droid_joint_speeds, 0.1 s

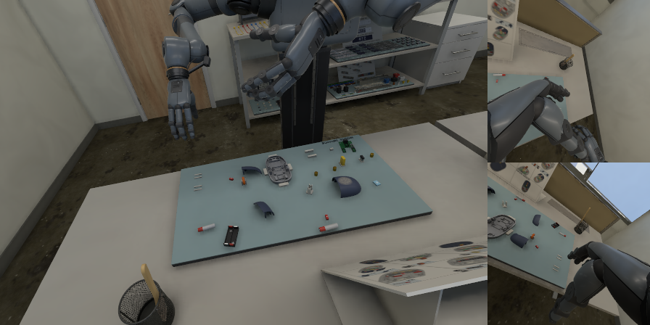R joints -62 64 32 144 49 -45 28, 350 -414 904, 0 0 -100, 100 0 0, 96, tips 17 -13 122, 29 106 123, 6 107 125, -18 107 121. L joints 92 45 -86 91 -51 28 -98, 506 -196 1114, -37 -90 -22, -74 15 65, 96, tips 17 13 122, 29 -106 123, 6 -107 125, -18 -107 121. Torso joints 640. Base. Camera 992 -180 1259, -77 -11 -63, -3 99 -14

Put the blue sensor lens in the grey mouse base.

[0.05, 0.01, -0.18, -0.06, -0.15, 0.07, 0.04, 0.00, 0.000, 0.000, 0.000, 0.000, 0.000, 0.000, 0.000, 0.000, 0.000, 0.000, 0.000, 0.000, -0.66, 0.23, 0.22, 0.33, 0.94, -1.06, 0.56, 0.00, 0.000, 0.000, 0.000, 0.000, 0.000, 0.000, 0.000, 0.000, 0.000, 0.000, 0.000, 0.000, 0.041, 0.000, 0.000, 0.00]
